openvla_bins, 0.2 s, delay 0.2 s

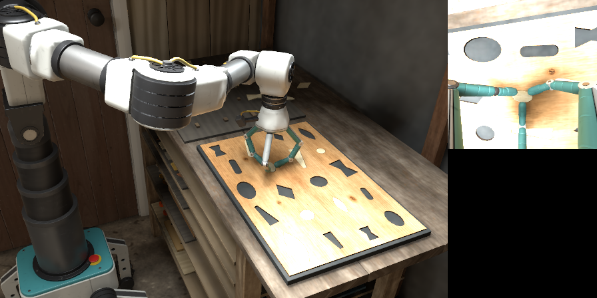R 117 67 1192, -1 85 53, 25 -51 82, 24, tips 0 -17 167, 16 9 167, -17 10 167. Base. Camera 716, 0 -83 -56

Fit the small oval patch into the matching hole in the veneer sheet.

128 128 128 128 128 128 37 128 126 128 130 129 128 126 129 129 128 128 128
